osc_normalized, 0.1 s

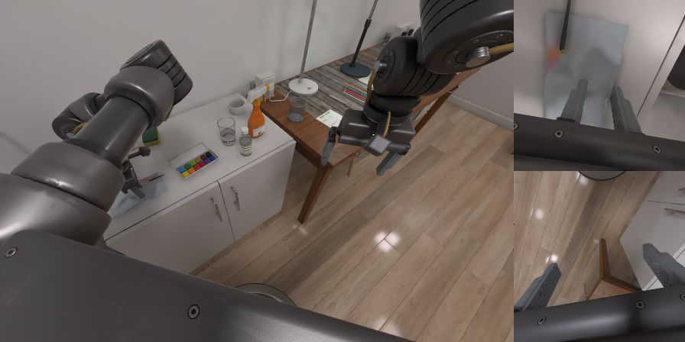R 441 -122 287, 0 0 -100, 0 100 0, 110. L 369 498 45, 0 0 -100, -66 -75 0, 32. Base. Camera 122 18 621, 59 15 -79, 24 -97 0

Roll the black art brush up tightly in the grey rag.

[0.000, 0.000, 0.000, 0.000, 0.000, 0.000, -1.00, 0.072, 0.069, 0.004, 0.000, -0.004, -0.010, 0.42, 0.000, 0.000, 0.000]
